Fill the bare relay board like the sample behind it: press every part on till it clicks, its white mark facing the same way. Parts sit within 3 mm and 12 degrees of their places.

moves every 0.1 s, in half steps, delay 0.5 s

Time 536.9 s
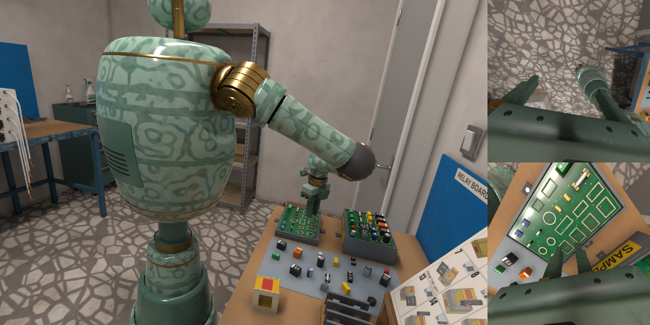C518 R576622466500600501584499554024e574544399 L424532578499600500578501437110e365502547

R518526413500554500500
R514534445500534500500
R507536475
R502530491500504500500
R498516499
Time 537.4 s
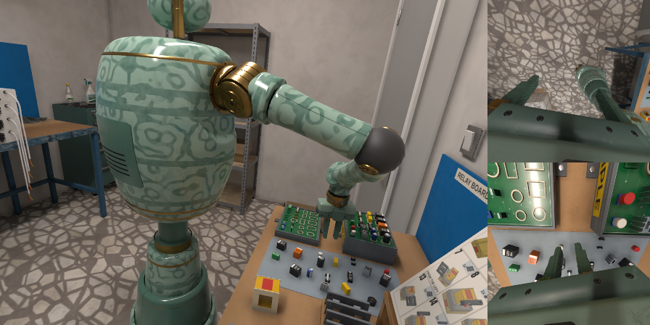C518 R584623433500600500599500488024e572530374 L424532578499600500578501437110e365502547

R500506500
hold
R500500500
hold
hold
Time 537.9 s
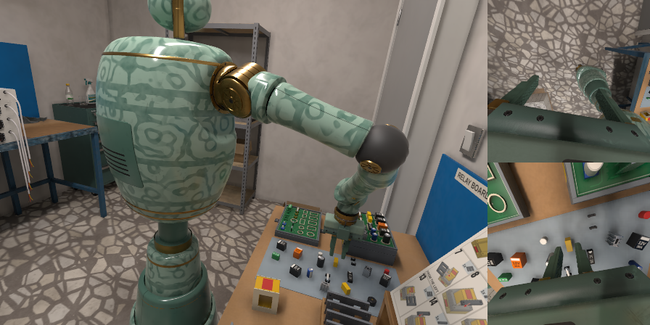C518 R586631423500600500594500466024e570528369 L424532578499600500578501437110e365502547

R500508497499502502500
R500520497499504502500
R500526497
R501526498
R500516500
R500506500
hold
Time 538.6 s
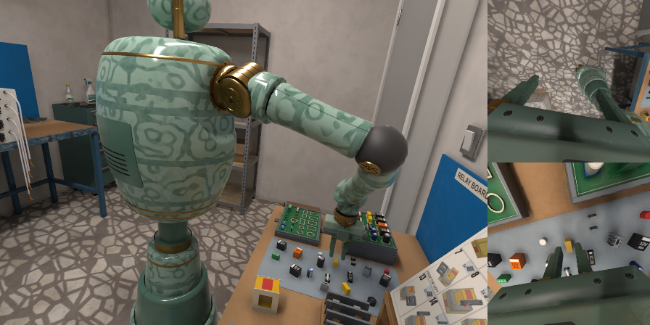C518 R586632423500600500594500466024e570529370 L424532578499600500578501437110e365502547

hold
R500500500500500500476
hold
hold
hold
hold
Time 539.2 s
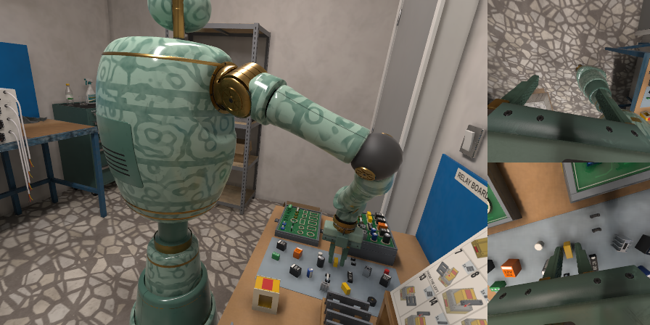C518 R586637422500600500594500465024e570532372 L424532578499600500578501437110e365502547

hold
R500462500
R498430503
R497432518
R494456541
R491478578
R489494607500498500500e514550564
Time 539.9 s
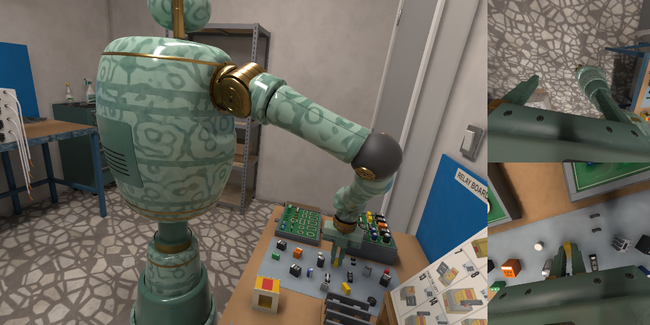C518 R586637422499600500594500465011e570532372 L424532578499600500578501437110e365502547

R485502622
R484500626
R485500625500498500500
R485498625
R485500625501498498500
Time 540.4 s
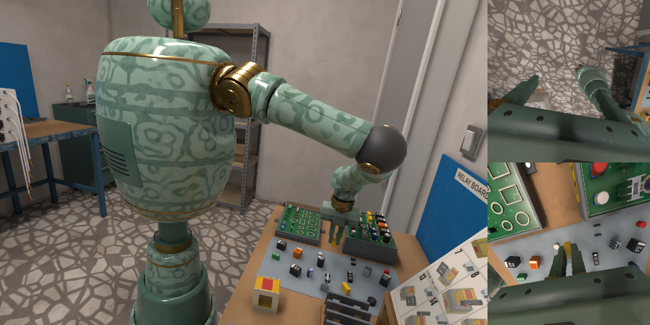C518 R585625434499600500594501465011e571529372 L424532578499600500578501437110e365502547

R485500625501498498500
R486502620501498498500
R487504613501498498500
R488508584
R493512552
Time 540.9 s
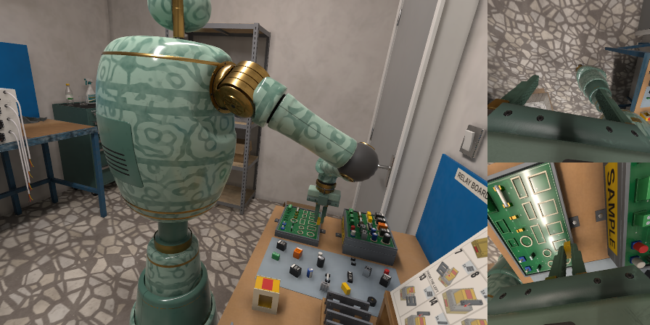C518 R581625467499600500594501467011e574543396 L424532578499600500578501437110e365502547

R499518522
R501522506
R501516498
R501506498
hold
